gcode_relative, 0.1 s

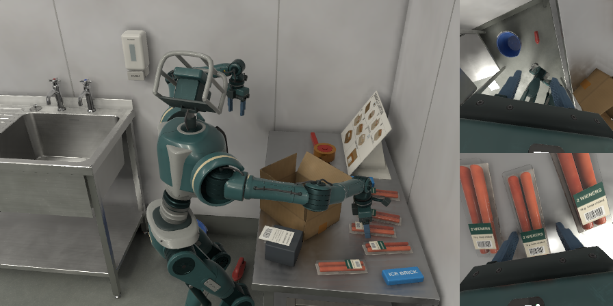R 621 -304 19, 20 -12 -97, -53 -85 0, 77. L 345 352 292, -3 1 -100, 48 -88 -2, 59. Base. Camera -347 -1353 1174, 31 80 -52, 93 -37 -2

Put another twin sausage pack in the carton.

T1 G91 G1 X0.0 Y0.0 Z-0.3 A0.0 B0.0 C0.0 S41.8
